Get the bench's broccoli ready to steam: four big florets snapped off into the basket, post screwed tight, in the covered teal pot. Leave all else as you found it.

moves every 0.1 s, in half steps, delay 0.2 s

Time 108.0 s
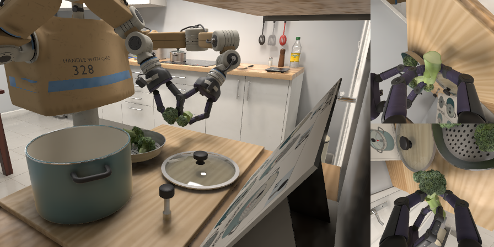C519 R495558439547584474431554548009t500488646i500514647e430468426 L504564451443570458579560492022t500518646i500480645e513505527

R488498497 L496504500492500503500
R486500497 L494506500490502503500
R486500497502498500500 L492504501490504503500
R488500495 L492504501490504503500
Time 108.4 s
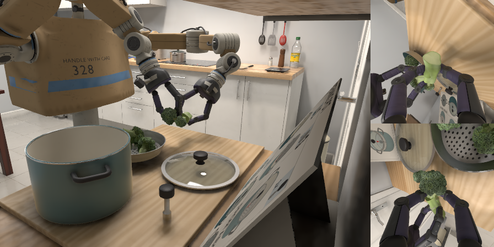C519 R494559438548584474431554548009t500488646i500514647e430468425 L503564451440566455577562486022t500518646i500480645e513508529

R487500493 L492502501490504503500
R490500495 L494500502492502503500
L496500502496502502500
hold
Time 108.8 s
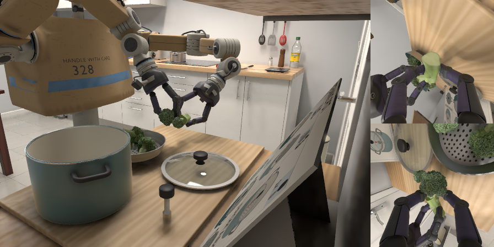C519 R492559438548584475431554548009t500488646i500514647e429467424 L502565450436561453575562479022t500518646i500480645e514510530

L496498502498500500500
L496498504i500544473
hold
R496498496t500517492i500474486
